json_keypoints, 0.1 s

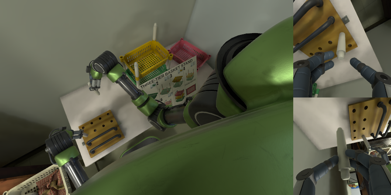R 543 35 280, 1 52 -85, -99 11 6, 12, tips 0 -14 143, 12 15 146, -12 16 146. L 400 242 156, 24 -19 -95, 63 77 0, 32, tips 0 25 145, 12 -25 146, -12 -24 147. Base. Camera 84 -30 905, 35 -22 -91, -52 -85 0
{"right": {"points": [542.6, -27.5, 381.8, 559.4, 33.5, 278.6, 527.4, 37.1, 280.6], "thumb": [0.0, -13.7, 142.9], "index": [11.5, 14.7, 145.6], "middle": [-11.5, 16.5, 145.6]}, "left": {"points": [371.1, 264.8, 270.1, 416.2, 261.9, 155.9, 383.2, 221.5, 155.8], "thumb": [0.0, 24.9, 145.0], "index": [11.5, -24.6, 146.2], "middle": [-11.5, -24.0, 146.5]}, "base": [0.0, 0.0, 0.000]}

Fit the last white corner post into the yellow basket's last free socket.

{"right": {"points": [549.0, -79.3, 404.3, 569.2, -20.4, 301.2, 549.7, -16.2, 301.8], "thumb": [0.0, 12.3, 128.9], "index": [11.5, -10.0, 133.6], "middle": [-11.5, -9.5, 133.6]}, "left": {"points": [371.0, 264.9, 237.9, 412.6, 257.3, 123.7, 386.1, 224.8, 123.9], "thumb": [0.0, 17.9, 145.0], "index": [11.5, -17.6, 146.1], "middle": [-11.5, -16.0, 146.5]}, "base": [-0.1, -0.1, 0.000]}
